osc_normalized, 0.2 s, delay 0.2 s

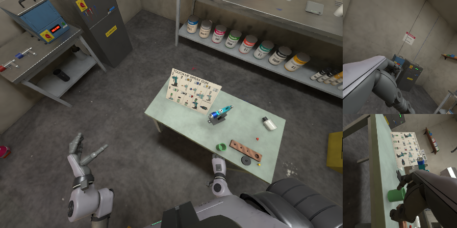R 101 -330 84, 12 -57 -81, 98 -8 20, 34, tips 15 13 124, 24 81 125, 5 43 74, -11 40 66, -27 38 59. L 383 286 451, 78 -52 -36, -61 -76 -21, 96, tips 15 12 123, 26 -105 124, 5 -106 125, -16 -106 122, -40 -102 103. Base. Head -18 69. Camera 213 -17 958, 34 -11 -93, -31 -95 0

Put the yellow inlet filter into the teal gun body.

[0.000, 0.000, 0.000, 0.000, 0.000, 0.000, 0.29, 0.000, 0.000, 0.000, 0.000, 0.000, 0.000, 0.000, 0.000, 0.000, 0.000, 0.000, 0.000, 0.000, 0.000, 0.000, 0.000, 0.000, 0.000, 0.000, 0.000, 0.000, -1.00, 0.000, 0.000, 0.000, 0.000, 0.000, 0.000, 0.000, 0.000, 0.000, 0.000, 0.000, 0.000, 0.000, 0.000, 0.000, -0.291, -0.252, 0.080, 0.000, 0.000]
